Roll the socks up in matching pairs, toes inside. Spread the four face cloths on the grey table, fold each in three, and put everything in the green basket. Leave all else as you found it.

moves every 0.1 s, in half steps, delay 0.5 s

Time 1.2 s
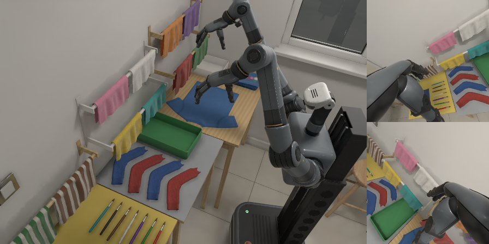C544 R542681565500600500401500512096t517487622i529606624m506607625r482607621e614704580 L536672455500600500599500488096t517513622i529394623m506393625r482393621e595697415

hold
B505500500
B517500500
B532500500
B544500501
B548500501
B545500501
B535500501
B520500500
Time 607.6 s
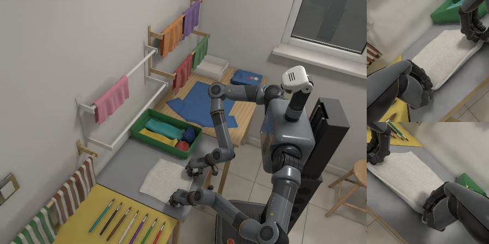C544 R533836494494600501404494527000t519545618i525562623m506563622r486565621e560753570 L514838450494600505584508446000t519452616i525442621m506437622r486435621e592760370

R497502502t502515493i499486495m500493498r500498500 L497502502t502487494m500508497r500503500
R495502503t502517492i499485494r500498500 L496502500t502486494i499512496m500508497
Rt502518491i499484494m500493497 L496502500t503485493m500508497r500502500
R496504500499502498500t502519491i499483494m500493497 L497502502t503485493i499513495r500502500
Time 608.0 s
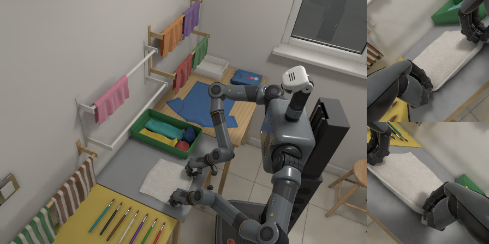C544 R532836494493600501404493527000t518545619i525561624m506560623r486560621e560753570 L513837451492600506584510446000t519452617i524444622m506439623r486440621e592761370

R496504500m500493497r500499500 Lt503484492i499514495m500507498r500502500
Rm500492497 Li499515494m500505499r500502500
Rt503520490i499482493r500498500 L498500501t503485493r500502500
Rm500491497 Lt504484492i499515493m500506498r500502500
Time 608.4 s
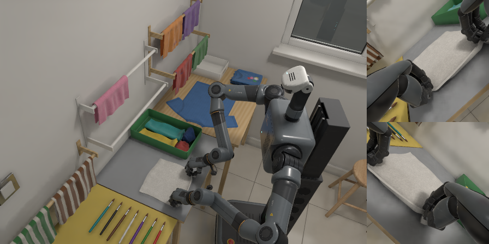C544 R531836495493600501404493527000t518546619i525560624m506559623r487557621e560753570 L513837451492600506584510446000t517451618i524444623m506443623r487443621e591761370

Lr500502500
Rt503521489i498481492m500491496r500499500 Li499516493
R498504501r500499500 Lt504483491
hold
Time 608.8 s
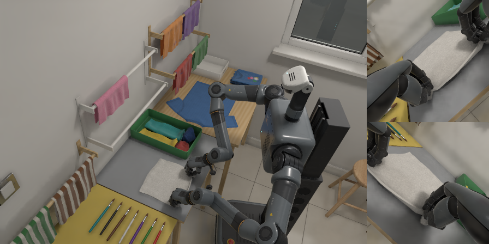C544 R531836495494600501404494527000t517546620i525560624m506558624r487554621e560753570 L513837451492600505584510446000t517449618i524444623m506446623r487446621e591762371

R497502502499500498500 L498500501499500498500r500501500
R493494504499500494500 L493492504496500493500m500506497
R491484505498500489500m500492496r500499500 L488482507493500488500i499517493
R489476504497500488500t504515492i499486494e500474512 L486474508490500487500
R489472504495500487500e501472513 L488472507490500487500
R490472503495500487500t501488506i500502502m500501502r500497500 L490474506492500486500t500511505i500500501m500499502r500503500e467474510
R490474503496500489500t501491506i500499501m500498502r500499500 L490474506493500488500t500508505i500503501m500502502r500502500
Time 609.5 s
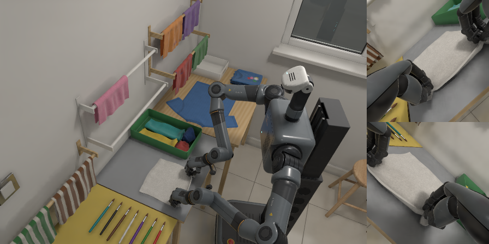C544 R530835495496600501404496527000t516552618i524554623m506555623r487553621e560752571 L512837451494600504584507446000t517449618i524443624m506446623r487448621e589760371

R494484501i500497500 L493484504494500494500i500504500r500500499
Rt501494502m500499500 L499496503498500497500t500504502m500501500r500499500
R500500500t502512495i499490496m500495497 Lt502488495i499511496m500505497
Rt504525488i499484494m500492496 Lt503476488i499517492m500508495
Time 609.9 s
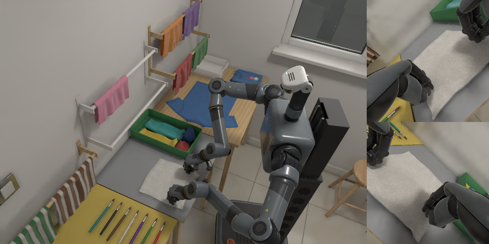C544 R528830496505600498404506527000t516551618i524556624m506555623r487552621e561747575 L510831453505600498584495446000t517450619i524443624m506446623r487449621e582755373

R502500499t504529485i499482492m500491495 L502500499t504471485i498519491m500509495
R514502492502500503500t503518491i499488495m500496498r500503500 L514502488503500505500t503482491i499512494m500504497r500497500
R525506483503500510500t502503498i500496498m500500499 L525504479506500510500t502497498i500504498m500500499r500496500
R527508479504500511500t501487502i501508500m500508500r499510500 L530506476507500512500t501514502i501492500m500492500r499493500
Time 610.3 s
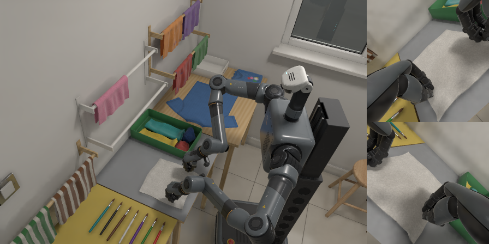C544 R527828496508600497404508527000t517542623i524554625m506553625r487552621e561745575 L509829453508600496584491446000t517457623i524445625m506447625r487449621e580754374

R526510480504500511500t501491502i500503500m500504501r500503500 L525508479506500510500t501509502i500498500m500496501r500497500
R519514489504500511500t500488502i501507500m500508501r499507500 L517514486508500509500t500513502i501493500m500491501r499493500
R510516494502500511500t500487501i501510501m500511501r499509500 L511516491508500509500t500513501i501490500m500489501r499489500
R505520497t500484500i501515500m500515500r499511500 L507522496t500517500i501485500m500485500r499484500
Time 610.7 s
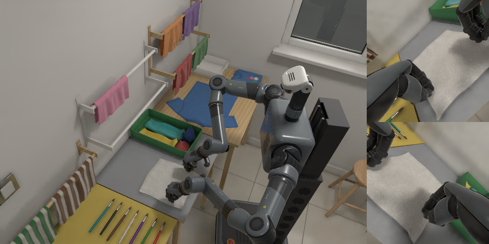C544 R529828495506600498404506527000t516547621i524554625m506552624r487553621e560747574 L511829452506600497584494446000t516453621i524446624m506448624r487448621e584752371

R502526499501500502500t500482500i502517500m500517500r499513500e498510489 L503526498501500502500t500517500i502483500m500484500r499488500
R500526500r499510500 L501526502r499490500
R500522500t500501500i500499500m500499500r500501500 L500522500t500499500i500501500m500501500r500500499
R500512500t500499500i500499500m500499500r500503500 L500512500t500501500i500500501m500499500r500497500
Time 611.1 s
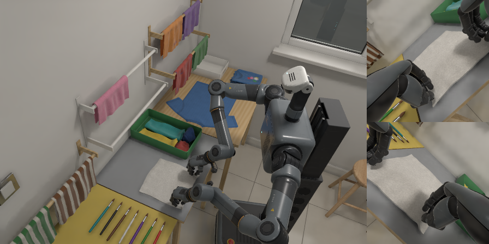C544 R533831492497600501404497527007t517535623i525559624m506559624r486560621e559751569 L515832448497600502584504446007t517465623i525441624m506441624r486441621e591752368

R498504501t500503500i500498500m500498500r500499500 L500504500501500502500t500497500i500502500m500502500r500501500
R497504502i500499500r500501500 L497506502i500501500
R495504503501500502500t500503500i500497500m500498500r500498500 L495506503t500496500i500503500m500503500r500503500
R490504503t501508499i500496500r500495500 L493506504t501495500m500501500r500505500
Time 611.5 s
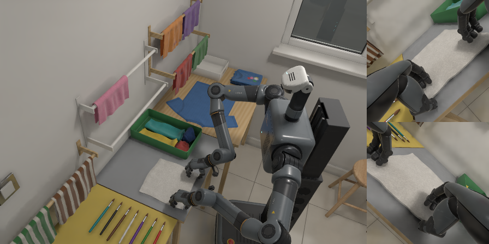C544 R534836491495600501404495527043t517517624i526577625m506577624r485574621e559753567 L516837447496600503584506446042t517482623i526423624m506424624r485426621e592756369

R490504503t501518496i499492498m500496499 L492506502501500502500t501486498i499507499m500503500r500505500
R493504504t502524494i499489497m500494498r500495500 L494506501t502477495i499511497m500505499r500505500
Rt501515496i499492498m500495499r500496500 Lt502480496
Rt500503500i500497500m500497500r500496500 Lt501495499i500504499r500504500
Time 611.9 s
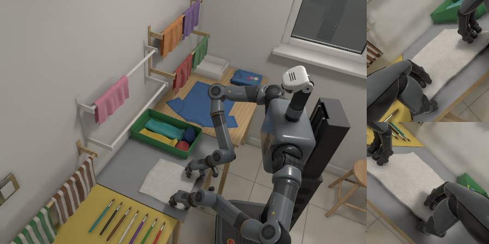C544 R534836491494600501404494527037t517519624i526573625m506573624r485573621e559753567 L516837448495600504584507446039t516482624i526427625m506427624r485427621e592757369

Rt499494502i500501501m500499501r500496500 Lt500505502i500499501r500504500
Rt499493503i500502501 Lt499508503m500501501r500504500
Rt500494502i500502501r500497500 Lt499506502i500498501m500500501
Rt500495502 Lt499504501i500499501r500502500
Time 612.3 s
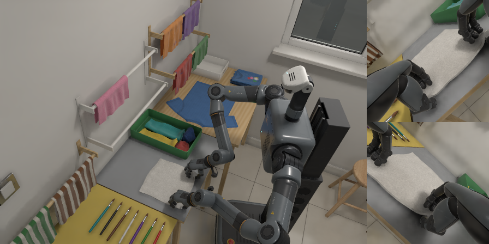C544 R532837492494600501404494527012t518537620i525564623m506568623r486568621e559753568 L515838448494600504584507446017t517467621i525435623m506431624r486432621e591758369

Rr500498500 Lm500501501r500502500
Rt500497501m500500501
Lt500503501
Ri500501501 Lr500501500
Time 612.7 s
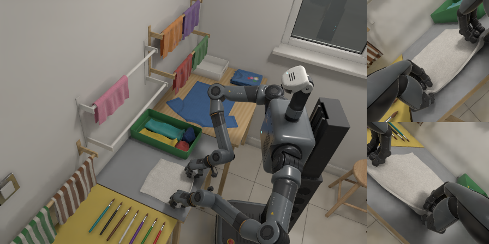C544 R532837492494600501404494527016t517533622i525564623m506567624r486564621e559753568 L514837448494600504584508446017t517468622i525436624m506433624r486437621e592758369

R496502500500500500500t500498500r500501500 L498504501r500499500
R494502501i500501501r500504500 L497504502500500500500r500498500
R492502502501500502500m500499500 L495504503501500502500r500496500
R492502502i500500501r500500499 L493504504t500500501m500501500r500499500
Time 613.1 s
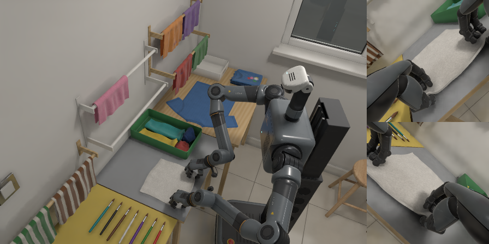C544 R532837492494600501404494527019t517530623i525565624m506567624r486562621e559753568 L514837448494600504584508446019t517470623i525435624m506434625r486439621e592758369

R492502502t500501500i500499500m500501500r500497500 L493506504501500502500t500497500r500503500
R492502502501500502500t501512497i499493498m500498499r500495500 L495506503t501487497i500505499m500503499
R492502502500500500500t502524492i499487495m500494498 L494506501t503474491i499512496m500507497
R494502501t503530487i499483493m500491497 Lt504467486i499517494m500510496r500502500
R494502501499500498500t503523490i499487495m500492498r500498500 L495502503t503476489i499514495
